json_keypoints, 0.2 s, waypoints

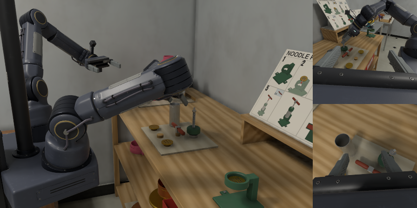R 592 -95 164, 69 16 -71, 23 -97 0, 74. L 428 215 285, 7 -99 -13, -100 -6 -5, 110. Base. Camera -262 -1044 546, 59 75 -30, 79 -61 0
{"right": {"points": [509.4, -113.9, 249.1, 581.5, -49.0, 164.4, 602.8, -140.2, 164.4]}, "left": {"points": [419.6, 333.9, 300.5, 363.3, 211.0, 281.8, 492.9, 219.3, 288.9]}, "base": [0.0, 0.0, 0.000]}

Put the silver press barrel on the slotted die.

{"right": {"points": [528.7, -71.5, 239.5, 597.9, -2.8, 155.4, 624.0, -92.8, 155.5]}, "left": {"points": [419.7, 334.0, 300.4, 363.3, 211.1, 281.7, 492.9, 219.4, 288.9]}, "base": [0.0, -0.1, 0.000]}
